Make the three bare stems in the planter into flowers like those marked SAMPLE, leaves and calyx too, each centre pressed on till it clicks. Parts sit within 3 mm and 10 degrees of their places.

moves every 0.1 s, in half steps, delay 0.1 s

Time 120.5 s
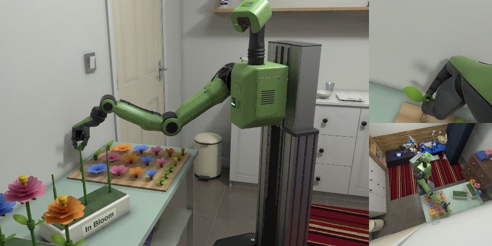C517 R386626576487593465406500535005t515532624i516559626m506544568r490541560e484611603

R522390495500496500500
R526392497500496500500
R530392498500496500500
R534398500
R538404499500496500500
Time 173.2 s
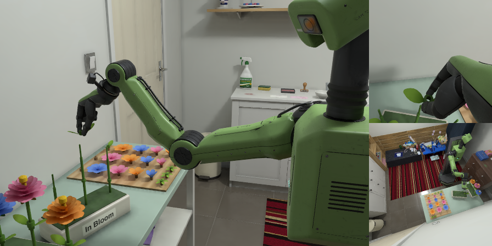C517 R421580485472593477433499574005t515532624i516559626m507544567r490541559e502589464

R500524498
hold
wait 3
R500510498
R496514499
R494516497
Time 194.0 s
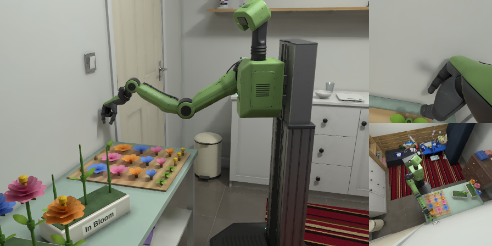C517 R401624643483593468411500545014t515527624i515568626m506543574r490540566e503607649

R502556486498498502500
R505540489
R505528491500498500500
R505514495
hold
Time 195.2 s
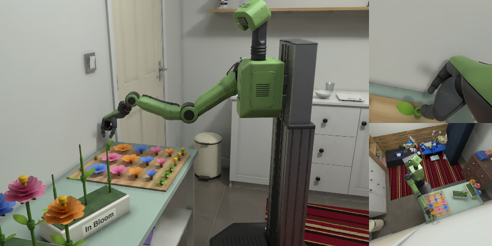C517 R401638640484593467410500543014t515527624i515568626m506543574r490540566e506612647

R508494499
hold
hold
R504502500
R505508495
R505516491500498500500
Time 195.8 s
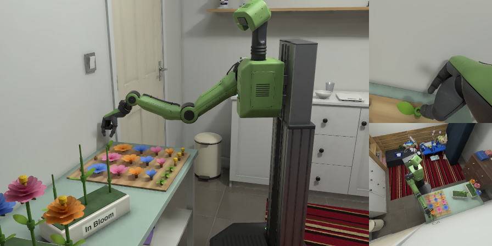C517 R401638640484593467410500543014t515527624i515568626m506543574r490540566e506612647

R506528485500496500500
R506534483
R506536487
R507530493500498502500
R507526495
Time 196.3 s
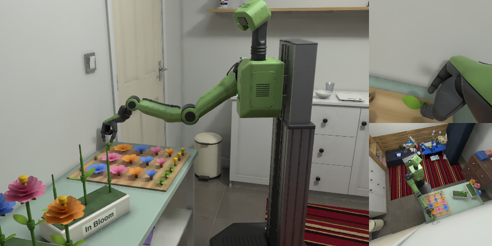C517 R401644637485593466409500542014t515527624i515568626m506543574r490540566e507614646

R506522497
R504520500
R506518499
R506510499
hold
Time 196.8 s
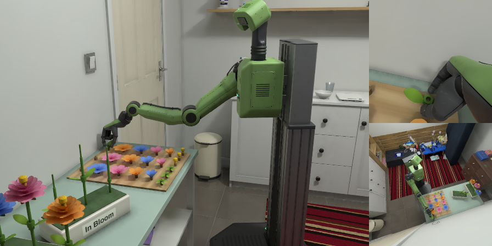C517 R401651636484593466409499541014t515527624i515568626m506543574r490540566e508615646

hold
Rt500504500i501493500
Rt500505500
Rt500505500i501493499
Rt500504500
Rt500503499i500494499
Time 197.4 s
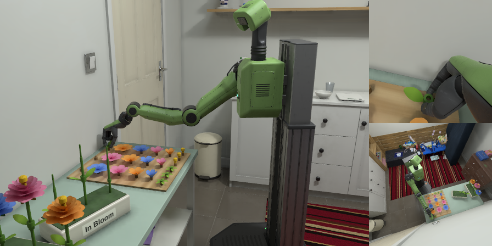C517 R401651636484593466409499541006t515531625i516561626m506543574r490540566e508615646

Rt500505498i500493498m500500497r500500497
R506498499i501493498
R506492499t500505499i501493498m500500497r500500497
R506486499m500500497r500500497
R506478499m500500497
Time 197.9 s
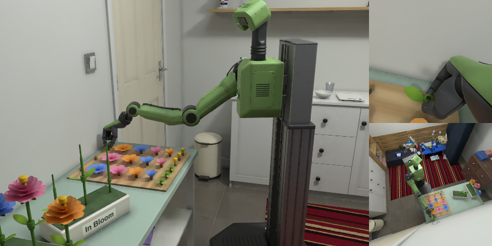C517 R401650636484593466409499541004t515532624i516559625m506544571r490540563e508615646

R506472499m500500497r500501498
R504458501
R507452507500502500500
R518458532500508500500t501507498m500500498r500501499
R533476558500514500500
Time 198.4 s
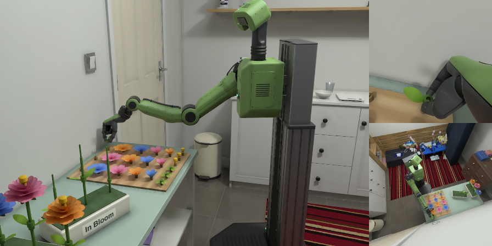C517 R401642637484593466409499541005t515531624i516558625m506544568r490541560e507614646

R546494577500520500500
R553502582500522498500
R558502581500524498500
R562500579500524500500
R570500576500524500500t500505499
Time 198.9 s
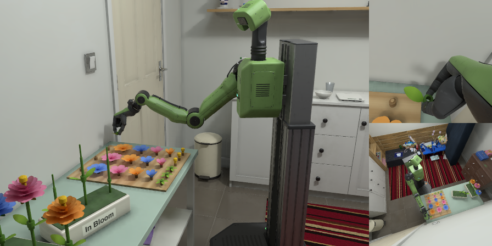C517 R413639657478593470419500558004t515532624i516558625m506544566r490542559e517624658

R574500573500524500500
R579500569500524500500
R583502566500524498500
R588502562500524498500t500507498
R592502559500526500500
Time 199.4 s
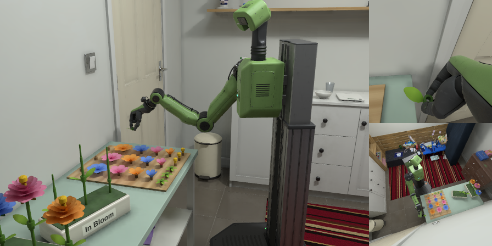C517 R432639673472593475433500574005t515531624i516558625m506544566r490542559e531632670

R593502553500524500500
R592502545500524498500
R583500536500520498500
R570498528500516498500
R551498520500512498500
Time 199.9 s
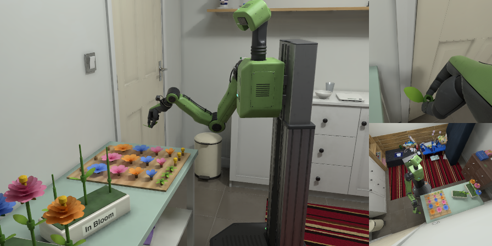C517 R453639683468593482449499586004t515532624i516558625m506544566r490542559e547636682

R536498516500508498500
R522498511500504500500
hold
hold
hold
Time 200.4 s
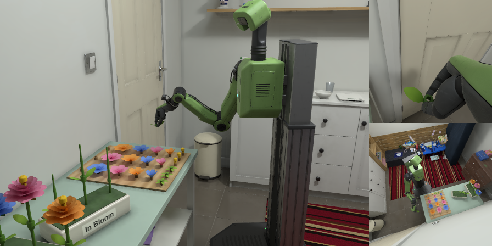C517 R459639685467593483454499589004t515532624i516558625m506544566r490542559e550636684

hold
R505500507
R505500509
R505500511
R505500511500500500500
hold
R505498507
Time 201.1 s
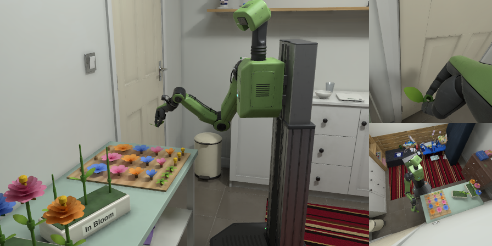C517 R458639686467593484454499589004t515532624i516558625m506544566r490542559e550635684

hold
R503496508500500500500
R498494514500502500500
R491486523502504500500
R482476534504504500500
R475466545504506500500
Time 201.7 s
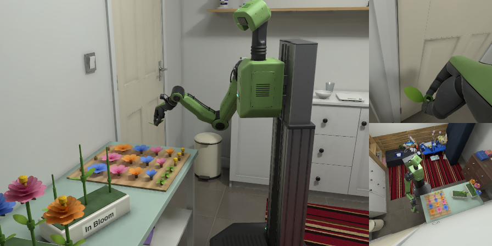C517 R456637688467593485455499589004t515532624i516558625m506544566r490542559e548635685

R471456558506508499500
R468446566506510499500
R467438575504512500500
R471432578504514501500
R480428579502514502500
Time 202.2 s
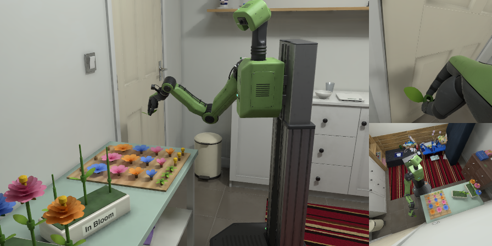C517 R445623703467594493464495593004t515532624i516558625m506544566r490542559e533623690

R486426580502514500500
R492424580500514500500
R498424581500514500500
R506424580498514502500
R514424577496516502500
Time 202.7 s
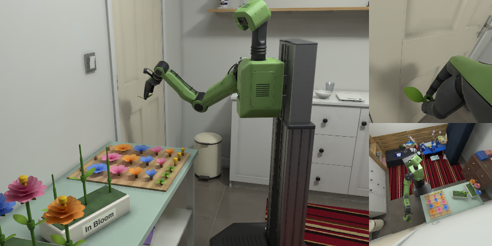C517 R439604721466594497477495597004t515532624i516558625m506544566r490542559e521608696

R521428574494514503500
R525434567494512503500
R529446557494510503500
R530460547496508502500
R530474534496506502500
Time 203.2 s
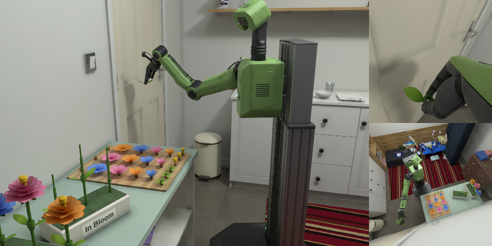C517 R440587735465594497488499599004t515532624i516558625m506544566r490542559e516593701

R527486525
hold
R523506507500500500500
hold
hold
B500500499
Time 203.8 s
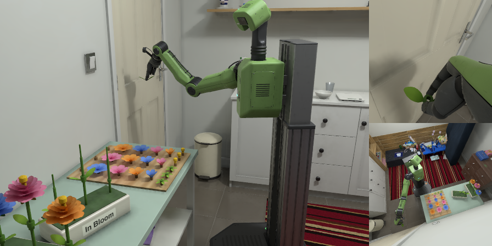C517 R441584737465594496490500599004t515532624i516558625m506544566r490542559e516590702

B500500494
B500500485
B500500474
R523508509 B500500464
B500500455
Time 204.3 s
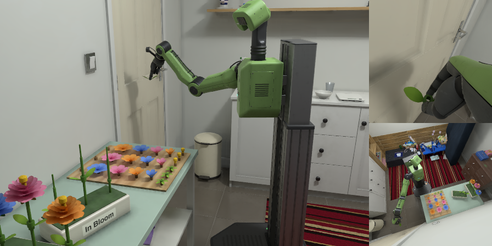C517 R449584747465594499496500600004t515532624i516558625m506544566r490542559e522591707

B500500447
R523506505 B500500439
B500500433
B500500425
B498500418
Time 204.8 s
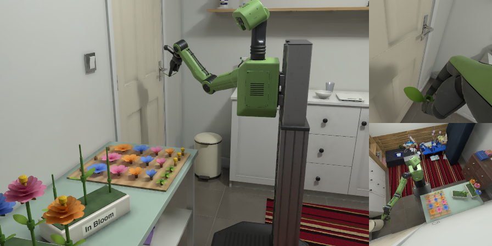C517 R478584771465594505515500599004t515532624i516558625m506544566r490542559e539590717

R528508501 B498500416
R528506499500500502500 B498501417
B500501415
B501501413
B502501414
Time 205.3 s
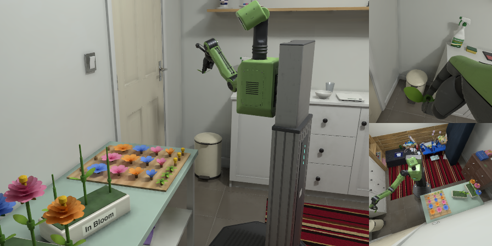C517 R540584799469594517547500588004t515532624i516558625m506544566r490542559e583590728

B502501416
B501501419
R519508488t501506499 B500501424
R519508488 B500501429
B501501437
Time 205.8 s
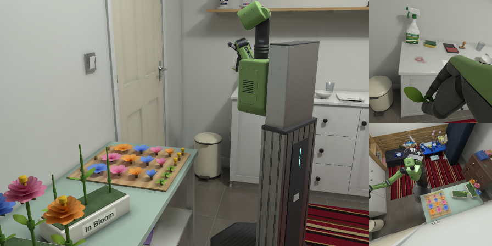C517 R596584807475594525569500572004t515532625i516558625m506544566r490542559e617590727

B501500444
Rt501505499i501495499 B500500452
R514508486i500496499m500500501 B500500460
R516508484t500504499 B500500470
Rt500503499i501497499m500500502r500499501 B500500480
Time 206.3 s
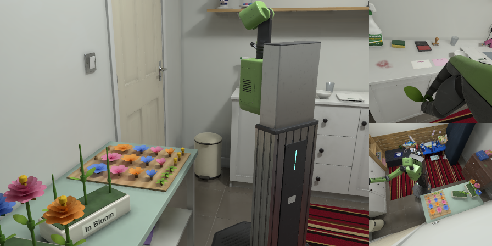C517 R626584804479593528580500561005t516532625i516559626m506544566r490542559e634590722

R512510484t500502499m500500502r500499502 B500500490
R512508484i501498499m500500503 B497500497
Rt500504499i500497499r500500502 B490500501
Rt500507498i500495498m500500501 B479500501
Rm500500498r500500499 B468500502
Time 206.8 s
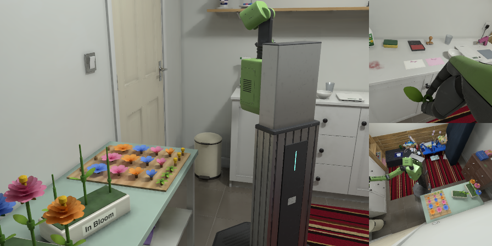C517 R634585800480594529581500558005t515532624i516559625m507544570r490541562e640591717

Ri501494499 B458500503
Rm500500497r500501498 B450500504
Ri501494498r500501498 B442500503
B435500499
B432500501
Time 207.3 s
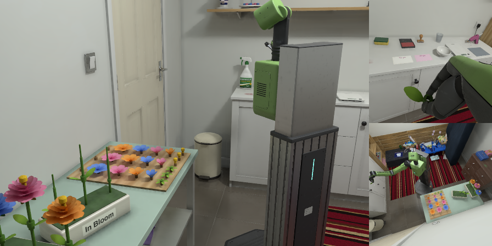C517 R646582774480593530581499558004t515532624i516559625m507544567r490542559e653591694

B429500502
B427500501
B428500502
R503504492500500500500 B429500502
R494508501 B432499502
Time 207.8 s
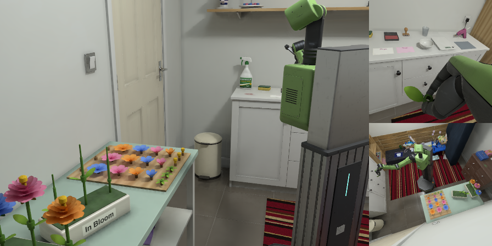C517 R667584743479593529581500559004t515532624i516559625m507544567r490542559e671591662

B438499502
B445499500
B452500498
B460500498
B471500500
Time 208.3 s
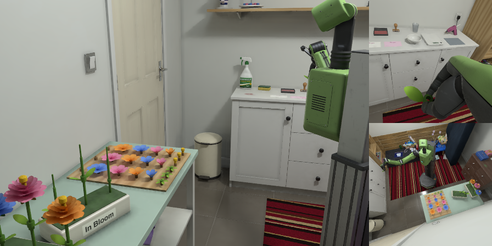C517 R679584721479593529581500559004t515532624i516559625m507544567r490542559e682591642

B481500501
hold
B498500502
B501500506
B500500513
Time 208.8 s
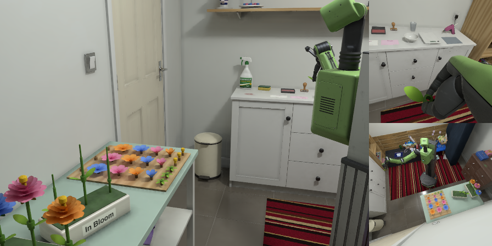C517 R680584716478593529580500560004t515532624i516559625m507544567r490542559e686591635

B500500520
R500508498 B500500527
R498510500 B500500533
R496510500 B500500538
B500500544
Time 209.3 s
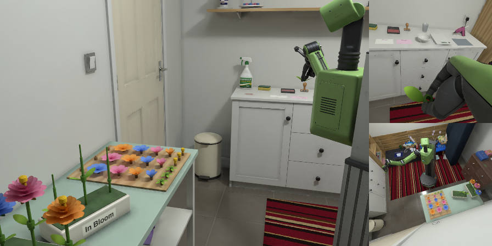C517 R660584719475593526574500567004t515532624i516559625m507544567r490542559e674591638

B500500550
B500500556
R498510500 B500500560
B500500565
B500500569
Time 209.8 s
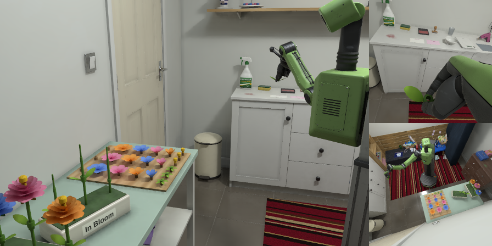C517 R620584718471593521559500581004t515532624i516559625m507544567r490542559e649591642

R498508498 B500500573
R498508498500498500500 B500500576
B500500580
R498510498500500500500 B500500583
B500500586
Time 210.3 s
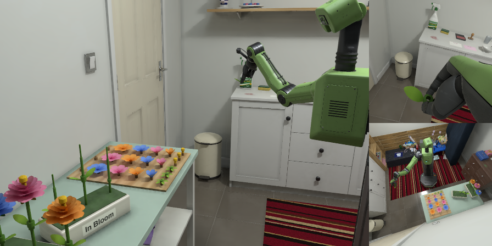C517 R572584707467593513537500593004t515532624i516559625m507544567r490542559e623591641

B500500588
B500500589
B500500591
B499500591
B499500591
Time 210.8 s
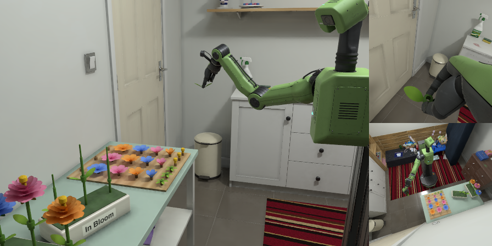C517 R517584675464593502506501600004t515532624i516559625m507544567r490542559e586591629

B500500591
B500500592
B500500590
B500500588
B500500586
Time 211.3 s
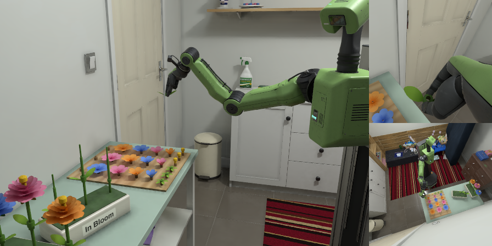C517 R471584622466593489471501596004t515532624i516559625m507544567r490542559e549591600

B500500584
B500500581
B500500577
B500500574
B500500570
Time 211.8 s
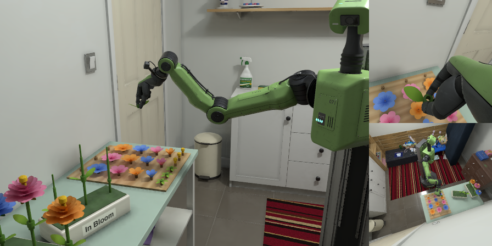C517 R449584570470593480446501584004t515532624i516559625m507544567r490542559e530591570

B500500566
R500510500 B500500560
R500508502 B500500556
R500508502 B500500550
B500500546
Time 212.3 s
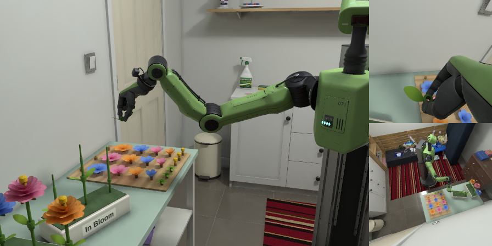C517 R443584531475593475430500572004t515532624i516559625m507544567r490542559e523591550

B500500540
R500510500 B500500534
B500500527
R500510502 B500500521
B500500515
